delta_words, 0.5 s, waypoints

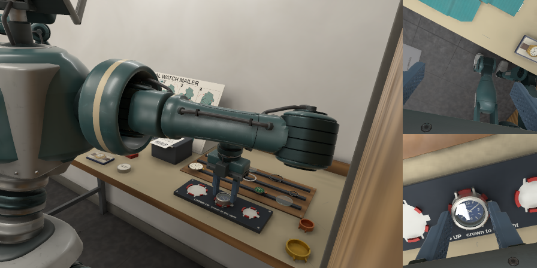R 97 448 672, 0 100 0, 83 0 -56, 46. L -519 262 946, 0 100 0, 95 0 -32, 110. Base. Camera 486, 2 37 93, 100 -7 0

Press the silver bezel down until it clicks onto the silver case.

R up 3 close 3 L right 0 B500500500
